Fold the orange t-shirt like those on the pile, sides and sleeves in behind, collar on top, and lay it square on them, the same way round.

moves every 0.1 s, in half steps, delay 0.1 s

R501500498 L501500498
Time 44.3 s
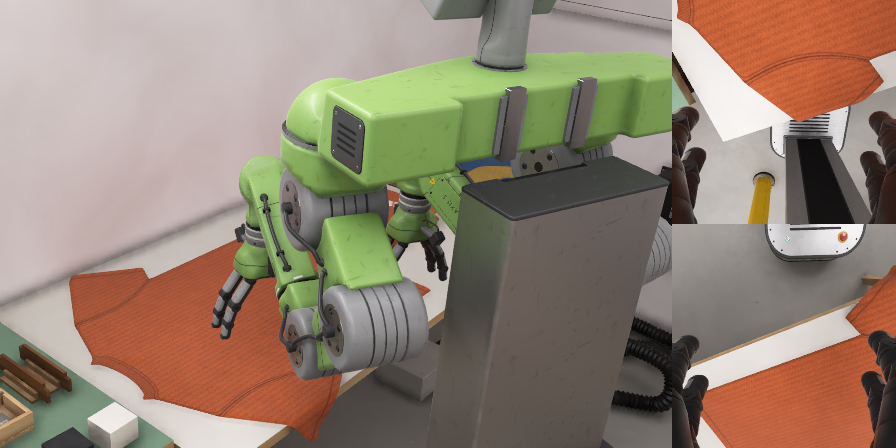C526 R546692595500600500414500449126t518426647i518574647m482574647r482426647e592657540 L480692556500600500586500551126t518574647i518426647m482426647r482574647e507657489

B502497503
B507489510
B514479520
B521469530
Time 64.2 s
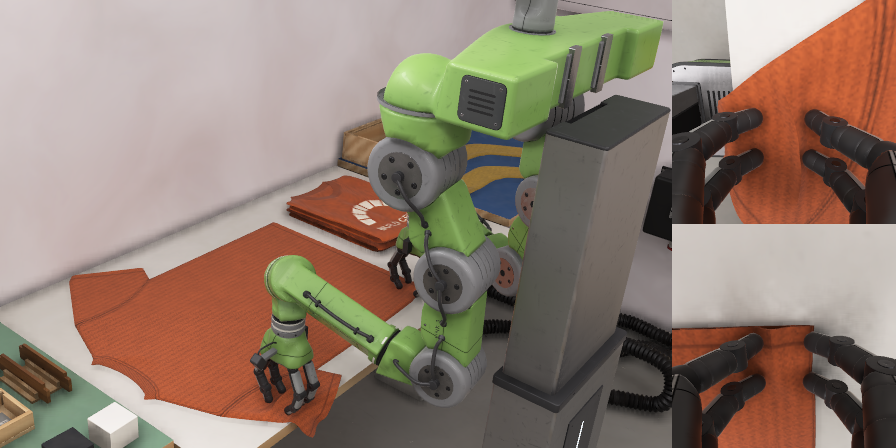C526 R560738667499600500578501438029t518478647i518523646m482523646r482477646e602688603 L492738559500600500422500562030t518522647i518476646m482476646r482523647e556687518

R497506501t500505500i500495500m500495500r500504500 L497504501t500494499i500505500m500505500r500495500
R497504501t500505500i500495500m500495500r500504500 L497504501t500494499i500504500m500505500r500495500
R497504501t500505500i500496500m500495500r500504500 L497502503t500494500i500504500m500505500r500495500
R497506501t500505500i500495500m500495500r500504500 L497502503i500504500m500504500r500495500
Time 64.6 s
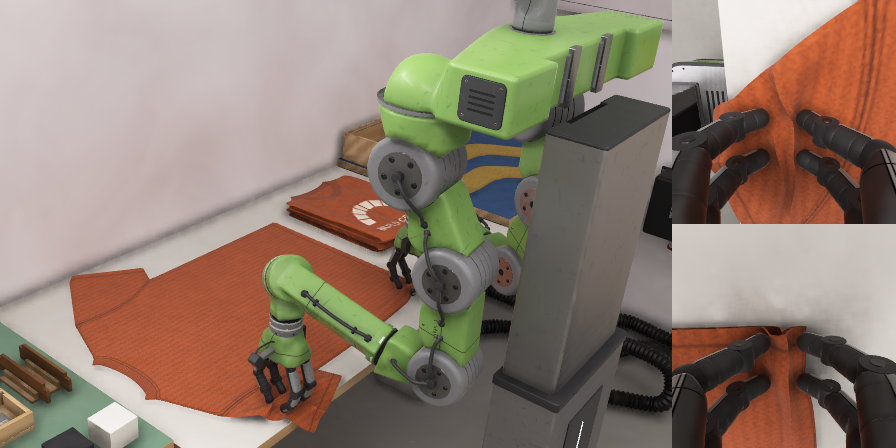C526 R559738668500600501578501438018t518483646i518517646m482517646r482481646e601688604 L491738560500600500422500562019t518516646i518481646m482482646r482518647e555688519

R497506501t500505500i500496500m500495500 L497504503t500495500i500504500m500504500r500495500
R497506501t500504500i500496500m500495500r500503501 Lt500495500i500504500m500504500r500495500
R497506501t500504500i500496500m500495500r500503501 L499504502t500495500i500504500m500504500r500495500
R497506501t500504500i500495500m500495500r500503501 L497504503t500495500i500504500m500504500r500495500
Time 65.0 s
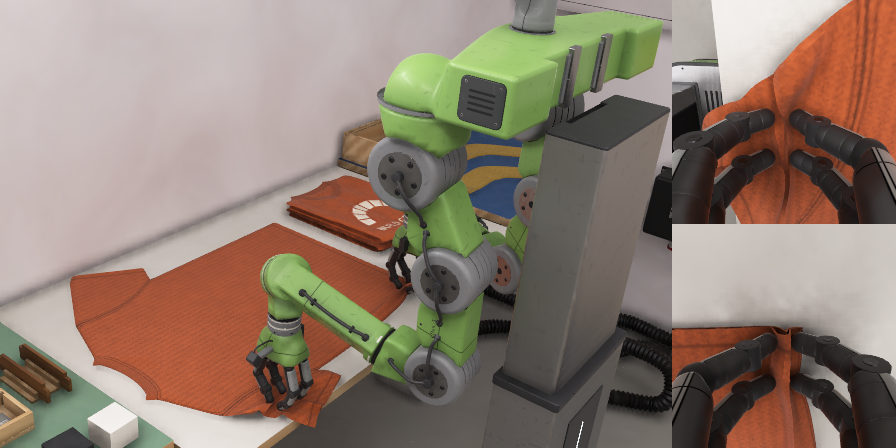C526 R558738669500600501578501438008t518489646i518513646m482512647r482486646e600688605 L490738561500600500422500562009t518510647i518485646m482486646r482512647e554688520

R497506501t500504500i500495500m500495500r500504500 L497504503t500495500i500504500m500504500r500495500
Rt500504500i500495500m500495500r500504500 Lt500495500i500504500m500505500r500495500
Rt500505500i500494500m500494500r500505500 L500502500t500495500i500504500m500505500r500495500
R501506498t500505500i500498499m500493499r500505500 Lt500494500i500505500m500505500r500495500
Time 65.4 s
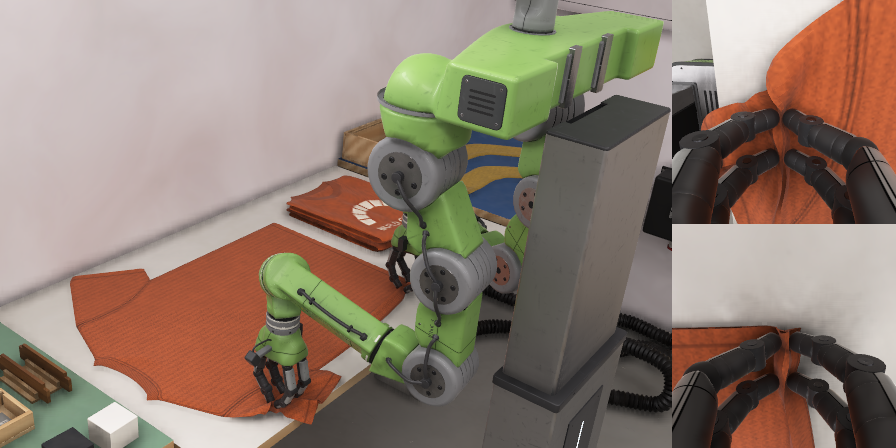C526 R558737669500600500578501438004t518491647i518511647m482509647r482488647e600688606 L490737561500600500422500562001t518506647i518488647m482489647r482508647e553688520

R501506498t500501500m500493499r500506500 L500504500t500498499m500506499r500494499
R503506499t500500499m500497499r500507499 Li500507499m500507499r500493499
Rt500509495i500486494m500486493r500513494 Lt500496498i500504498m500504498r500496498
R501506498t500522488i500469483m500469481r500530482 Lt500482492i500521490m500522489r500478488
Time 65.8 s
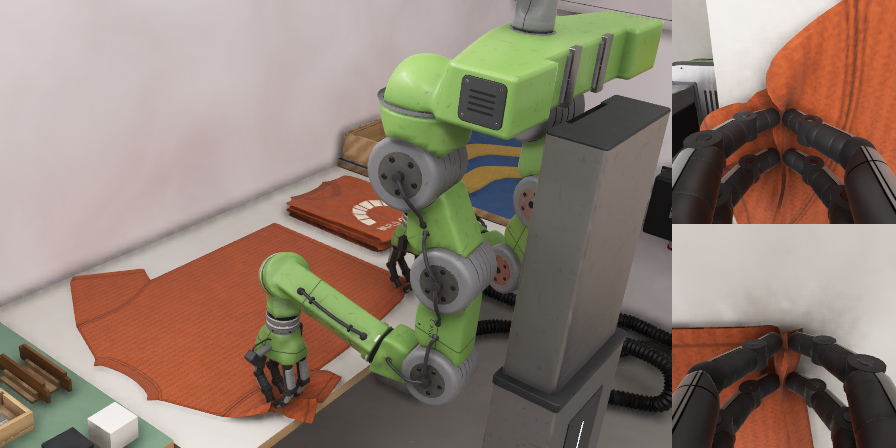C526 R558737669499600500578501438003t518492647i518511647m482508648r482489648e600688606 L490737561500600500422500562001t518506648i518490648m482490648r482507648e553688520

Rt500532480i500457470m500456467r500542469 L501504498t500471483i500536477m500537475r500463474
Rt500533477i500455466m500455463r500544465 Lt500465475i500545465m500545464r500455463
Rt500533478r500544466 Lm500545465
Rt500532478m500455464
Li500545466
hold
R503500499 L500496500
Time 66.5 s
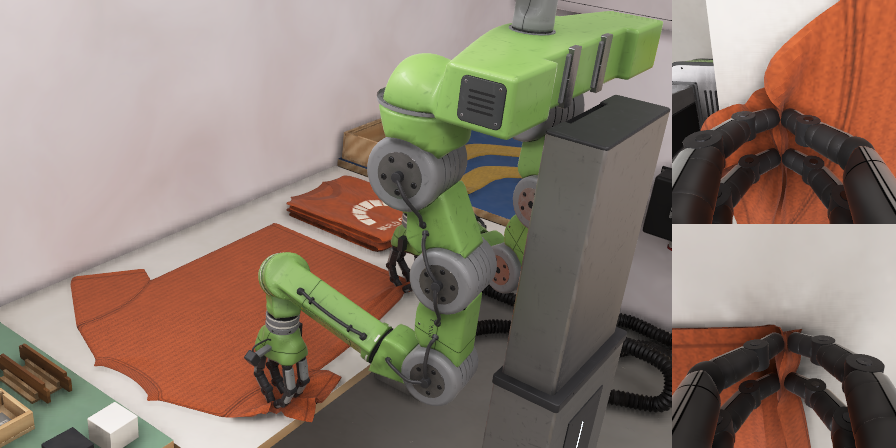C526 R557737669500600500578500438000t519494646i518510646m482507647r482490647e600688606 L489737561500600500422500562000t518504647i518489647m482491647r482506647e553688520

R503496499 L500488500
R500490500 L499476502
R499482502 L497468503
R499478502501498498500 L493462506499500502500
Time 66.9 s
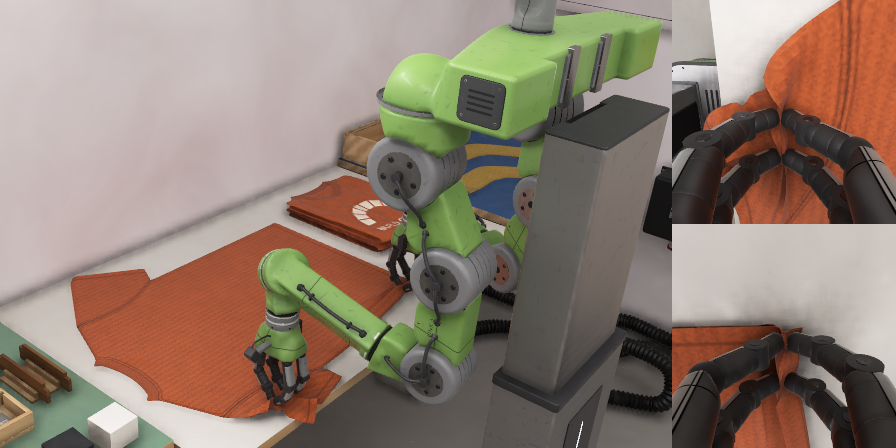C526 R557736669500600500578500438000t519494646i518510646m482507647r482490647e600688606 L489735561500600500422500562000t518504647i518489647m482491647r482506647e553688520

R497476503 L490460509
R493476506 L486460511
R490476507 L483462514
R488478508 L479464517
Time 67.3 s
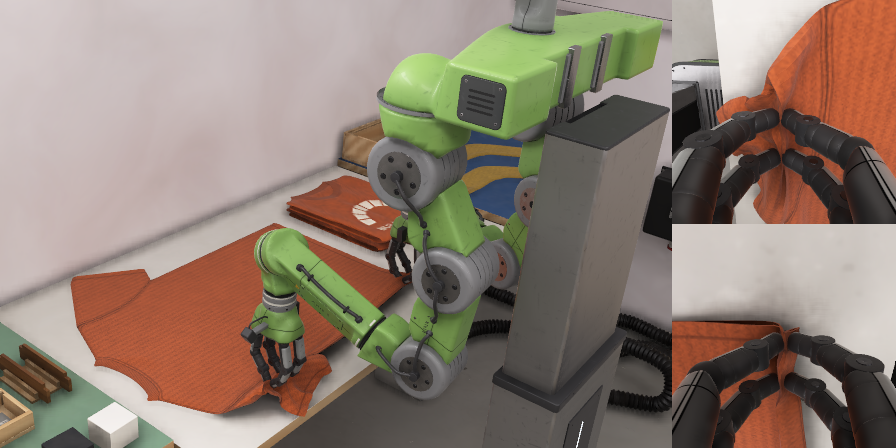C526 R556731670500600500579500438000t519494646i518510646m482507647r482490647e598686608 L487726563499600500422499562000t518504647i518489647m482491647r482506647e548687523

R487480510 L477466518
R487482510 L475468517
R486482511 L474470519
R485484513 L472474523500500500500
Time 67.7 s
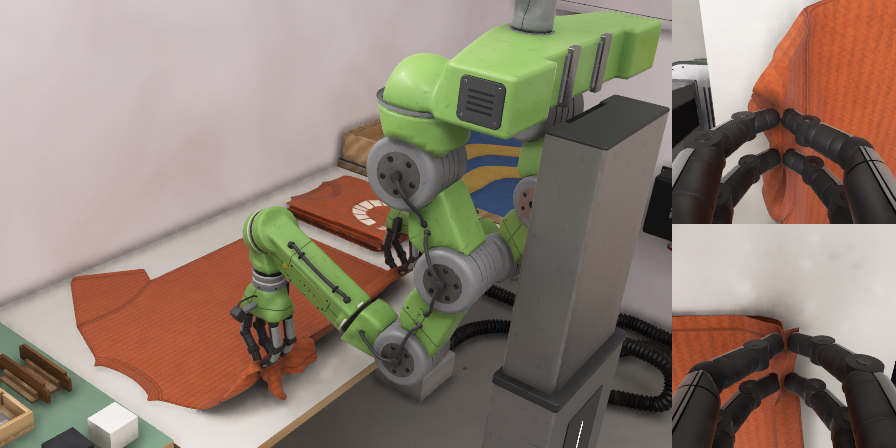C526 R553727672501600500579500439000t519494646i518510646m482507647r482490647e596685612 L482719567500600500422500562000t518504647i518489647m482491647r482506647e542684527

R484486512 L470478524
R484488512 L468480523
R483488514 L467482525
R481492513 L469486526500500500500
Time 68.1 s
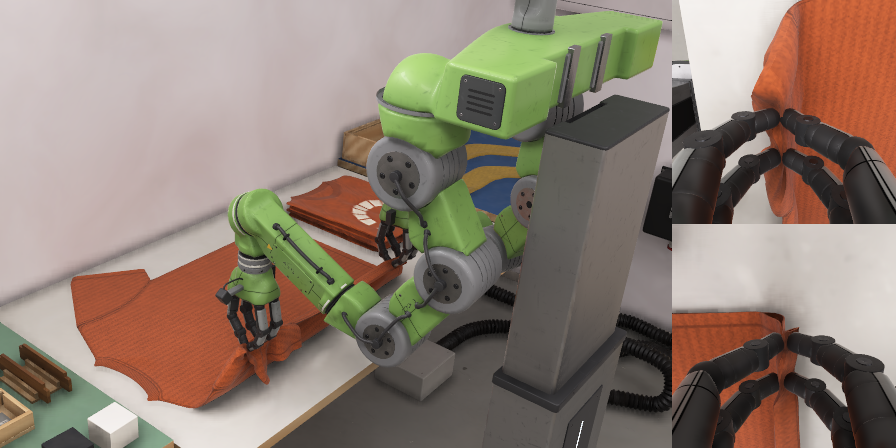C526 R550724676501600500579500438000t519494646i518510646m482507647r482490647e593684616 L475714573500600499422500562000t518504647i518489647m482491647r482506647e534679532

R481492513498500499500 L467490525
R484494512 L470494524500500500500
R484496512 L472494523
R487498510498500499500 L477496518498500499500
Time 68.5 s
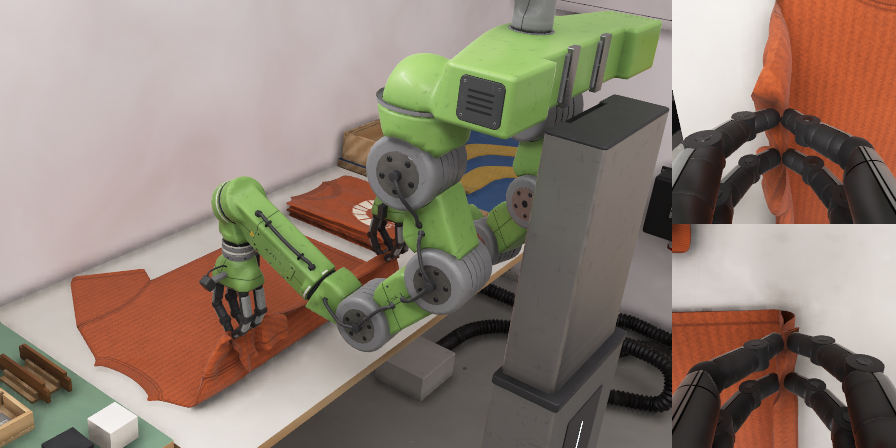C526 R545723679501600499579499438000t519494646i518510646m482507647r482490647e589682620 L468712579501600499422501562000t518504647i518489647m482491647r482506647e526677538

R490498507 L482498512
R497498503 L490498507
L497498501502500501500
Le509460495
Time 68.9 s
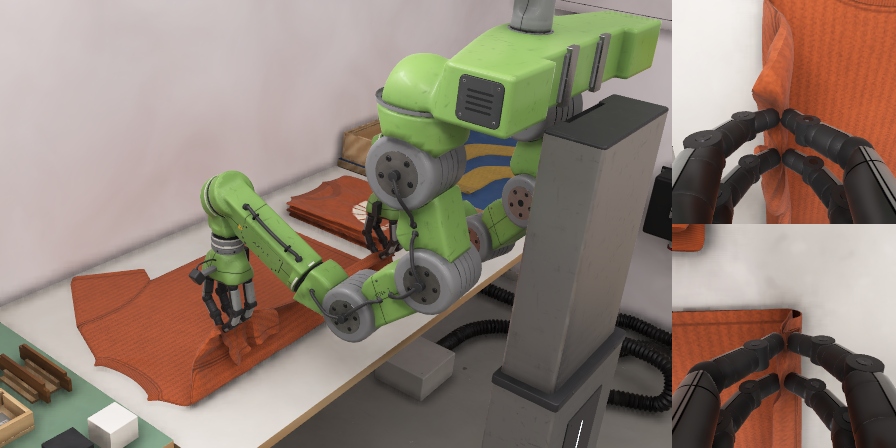C526 R543723681502600498579498438000t519494646i518510646m482507647r482490647e587682623 L463712582501600498422502562000t518504647i518489647m482491647r482506647e522675541

Le509458495
Le507458494
Le507458494
hold
hold
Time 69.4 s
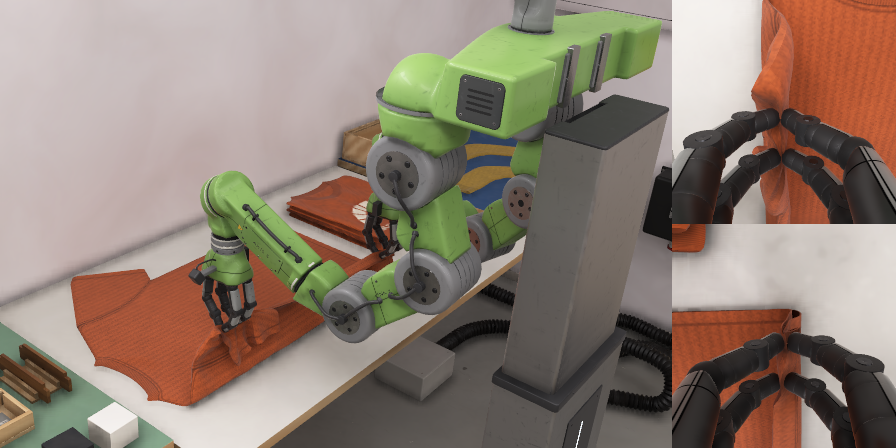C526 R543722681502600498579498438000t519494646i518510646m482507647r482490647e587682623 L463711582501600499422502562000t518504647i518489647m482491647r482506647e522676541

hold
R497498503499500497500 L494498504499500497500
R490498507498500495500 L486498511497500497500
R484498511496502494500 L476500520496500494500
R481500513494502493500e487494514 L470504524495500491500e458472530
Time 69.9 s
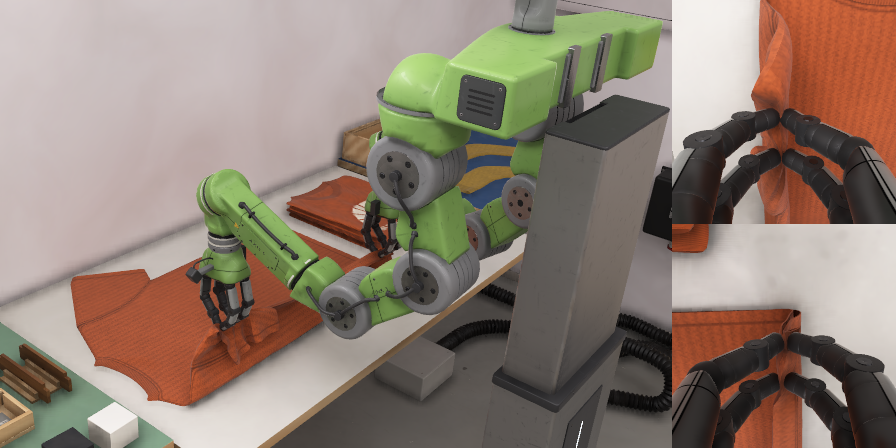C526 R542722681503600498579496438000t519494646i518510646m482507647r482490647e586681625 L462711583503600497422504562000t518504647i518489647m482491647r482506647e519674543

R480502515494500493500e487498514 L465504524495500491500e456468531
R481502518493500490500e486500516 L467506525494500493500e456472531
R482506516491500490500 L470514524494500493500e458480532
R481510513491500490500 L471518522494500493500e458484532
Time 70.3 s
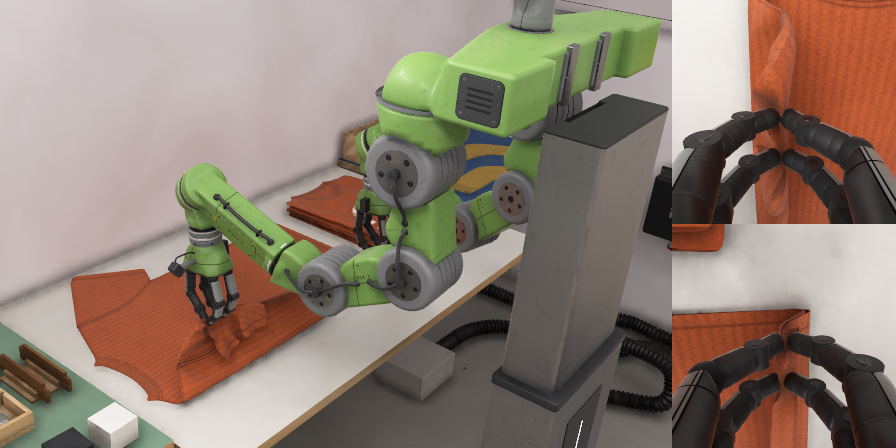C526 R538723685509599494578489438000t519494646i518510647m482507647r482490647e580679631 L455713589510599493422512562000t518504647i518489647m482491647r482506647e510668550

R484512512493500490500 L471522522494500493500e458484532
R486514511494500493500 L473526521494500493500e458484530
R487516510494500493500 L475528517494500493500
R488518508494500493500 L477532516494500493500
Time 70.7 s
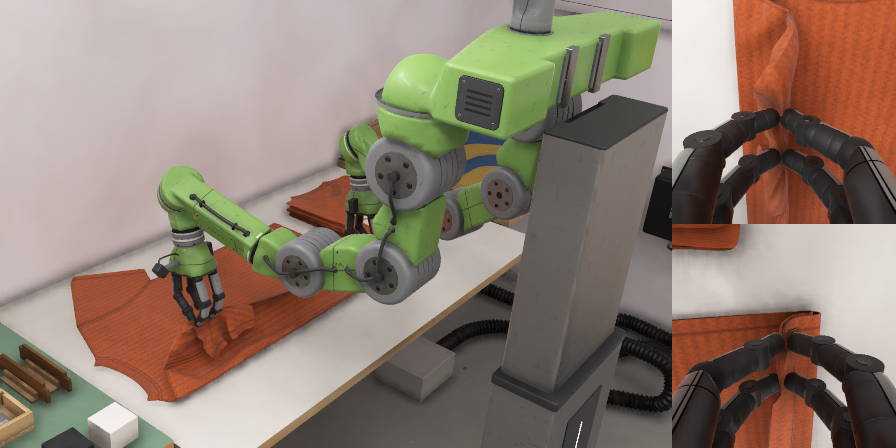C526 R534726688516598488577480439000t519494646i518510647m482507647r482491647e574676637 L448718594516598487423520561000t518504647i518489647m482491647r482506647e501664557

R490516507494500493500 L480534515494500493500
R493518506495500491500 L484538512494500493500
R496520505495500491500 L490538509494500493500
R497518503494500493500e480460520 L493536506494500493500e484500512
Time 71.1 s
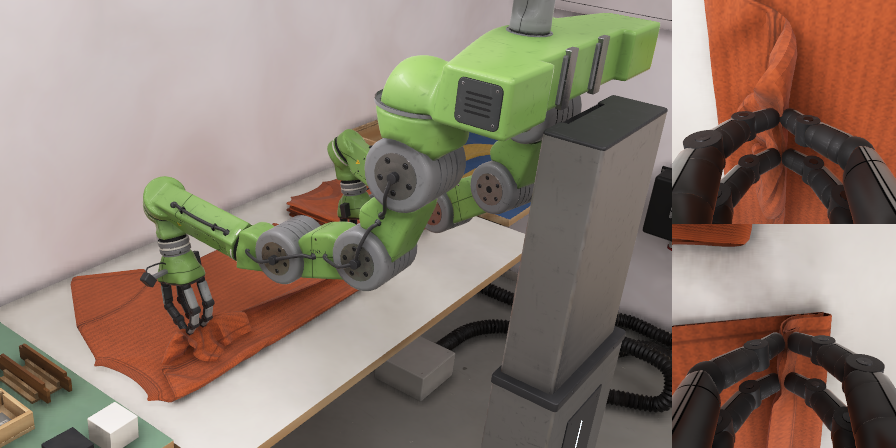C526 R532730690522596483575472440000t519494646i518510647m482507647r482491646e569674642 L443726598522596482425529560000t518504647i518489647m482491647r482506647e492662563

R500514500495500496500e488466512 L497530503496500494500e475488517
R501508498497500497500e488486512 L500520500497500497500
Re491498509 L503512497
R501498498
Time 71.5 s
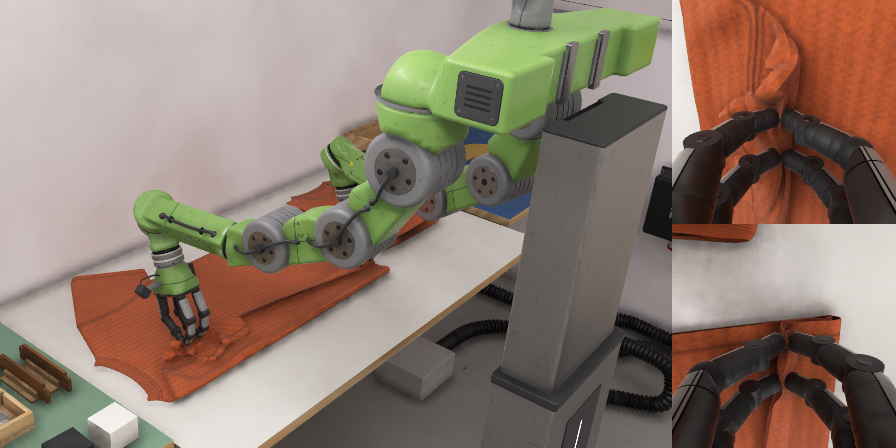C526 R531734690527594479574466442000t519494646i518510647m482507647r482491646e566669645 L442733599527594478427535558000t518504647i518489647m482491647r482506647e487660567

hold
hold
hold
hold
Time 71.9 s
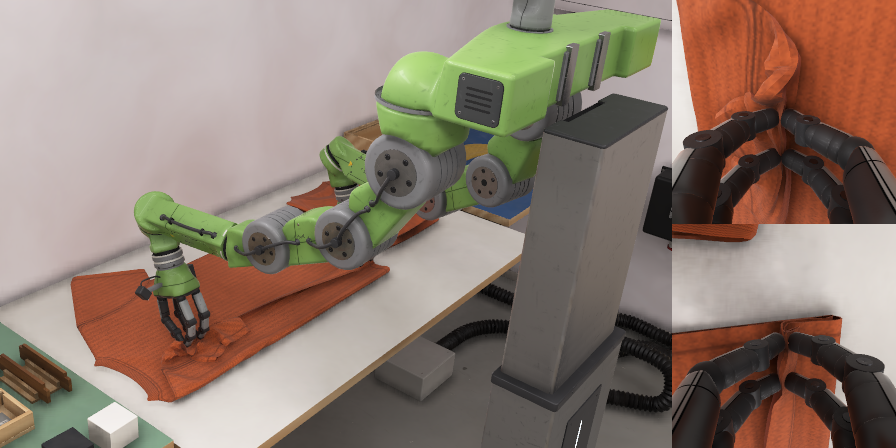C526 R531734690527594479574466442000t519494646i518510647m482507647r482491646e565669645 L442734599527594478426534558000t518504647i518489647m482491647r482506647e487661567

L503498497
L504498495
hold
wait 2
R500500500
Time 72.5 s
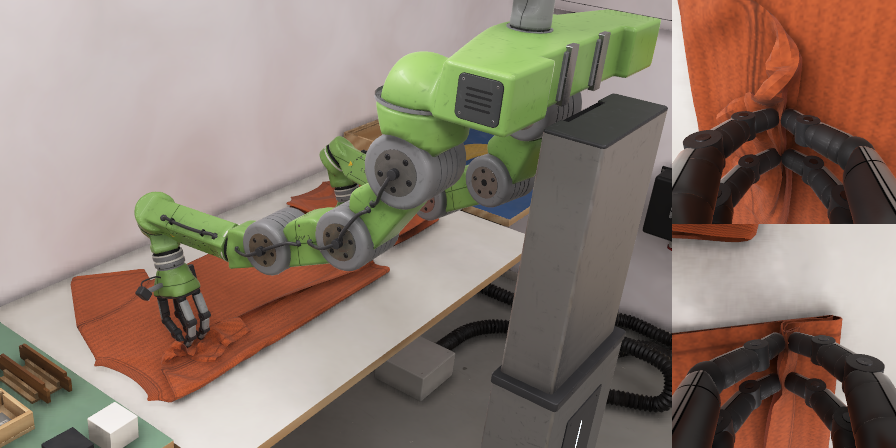C526 R531734690527594479574466442000t519494646i518510647m482507647r482491646e565669645 L443734598527594479426534558000t518504647i518489647m482491647r482506647e487661567

R497500503
R494500504 L501500498
R493500506
R494502504 L502500496
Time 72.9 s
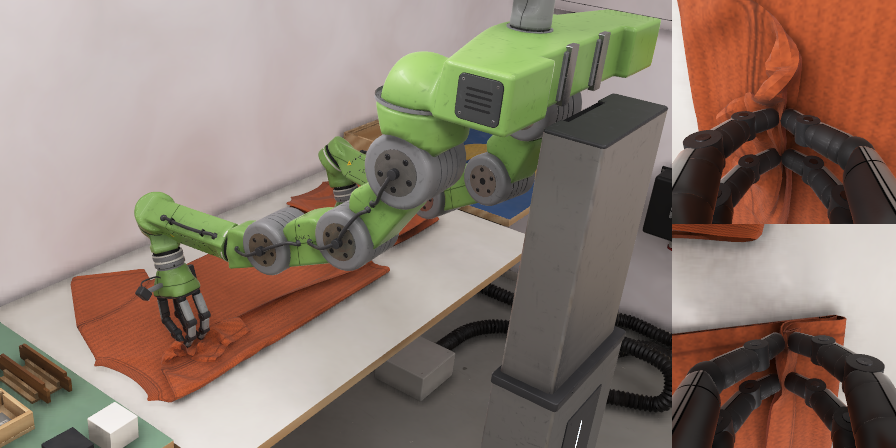C526 R530734691527594479574466442000t519494646i518510647m482507647r482491646e565669646 L442734599527594478426534558000t518504647i518489647m482491647r482506647e487661567

R494500504500502500500 L502500496
hold
R501498498500500500500
hold
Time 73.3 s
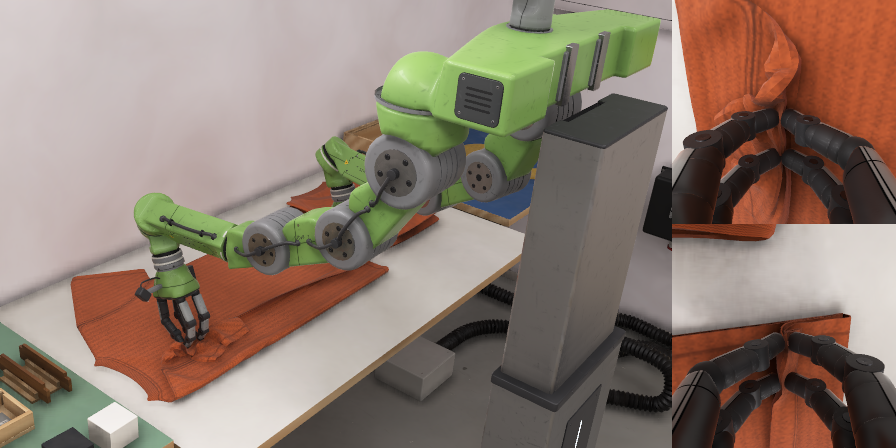C526 R529735692527594479573466441000t519494646i518510647m482507647r482491646e563668648 L442734598527594479426534558000t518504647i518489647m482491647r482506647e487661567

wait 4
R503496499
hold
hold
hold
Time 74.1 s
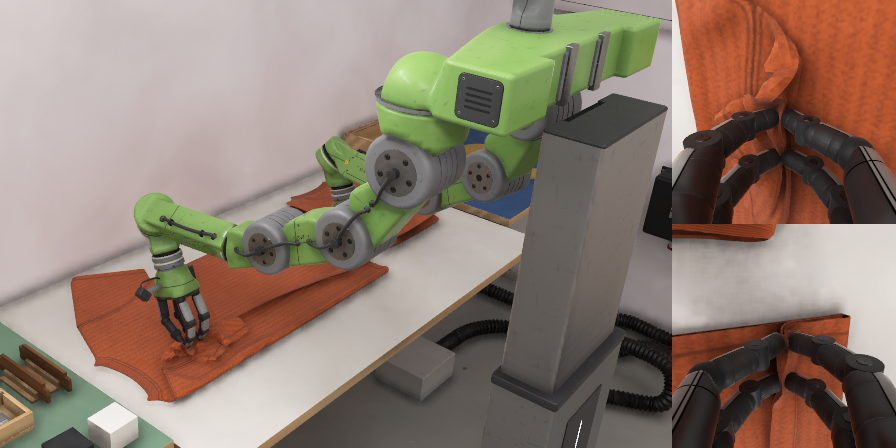C526 R529735692527594479573466441000t519494646i518510647m482507647r482491646e563668648 L442734598527594478426534558000t518504647i518489647m482491647r482506647e487661567

R501498498t500531479i500456467m500456465r500542468 Lt500467477i500544467m500544467r500457466
R498498499501500503500t500518488i500469480m500470479r500529481 L500498500502500501500t500481487i500531480m500530480r500471480
R497498503t500495498i500497495m500499495r500502496 L497498501504500502500t500506497i500504495m500503495r500500495
R497496503503500503500t500479500i500516499m500519499r500483500 L497496501503498503500t500522499i500485499m500483499r500520499
R494496504503500503500t500477501i500520500m500522500r500480501 L497496501503498503500t500525500i500481500m500480500r500524500
R495498502503500503500t500480501i500522502m500524501r500478501 L497496503503500503500t500522501i500479502m500478501r500524501
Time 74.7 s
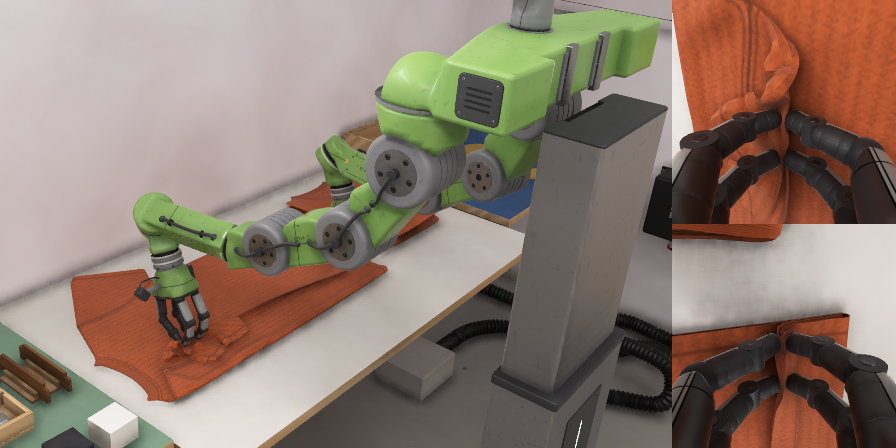C526 R528735693525595480574468441006t519488645i518510644m482510645r482489645e563668648 L441734599526595480426532559004t518510645i518490644m482489645r482509645e487661566

R495496502503500503500t500493501i500510502m500511501r500490501 L497496503503500503500t500508500i500490501m500490501r500511501
R495498502503500503500t500500501i500502501m500502500r500498500 L497496503503500503500t500500501i500497501m500498501r500502501
R494498504503500503500t500503500i500496500m500495500r500505500 L497496503505500504500
R496496505504500506500t500515495i500477493m500477493r500523493 L497496503505500504500t500498500i500501500r500498500
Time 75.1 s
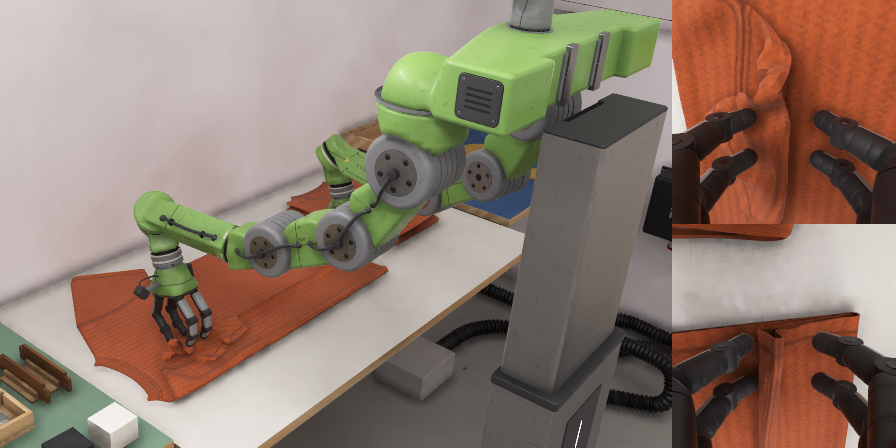C526 R526735694523596482575471440043t519470647i518530647m482530646r482470646e563668648 L440734600523596482425530559043t518530646i518471646m482470646r482530646e488662566

R497496503t500501500i500499500m500499500r500501500 L497496503502500505500m500501500
R497496503503500503500i500504501m500504501 L497496501502500505500
R495496502503498503500 L499498502
R497498501 L499498502502500501500
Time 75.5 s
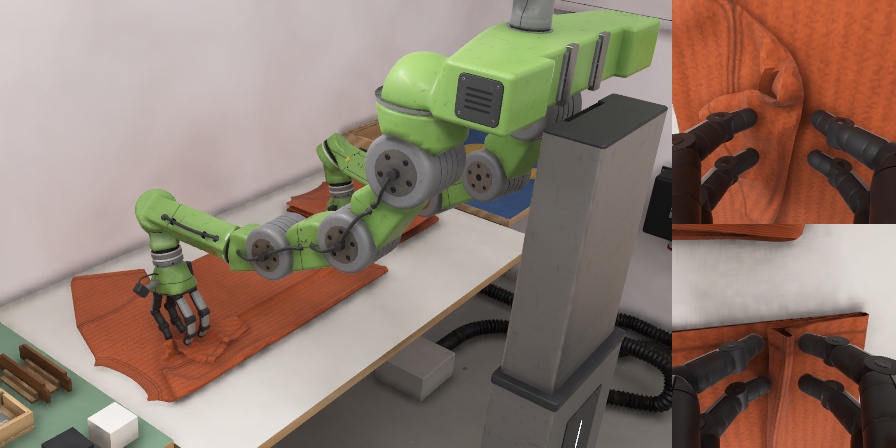C526 R525734695520597484575474440031t519475646i518522646m482522645r482478645e563669647 L439733601520597484424525560040t518528646i518472646m482472647r482528646e489663566

hold
Rt500499500
hold
hold
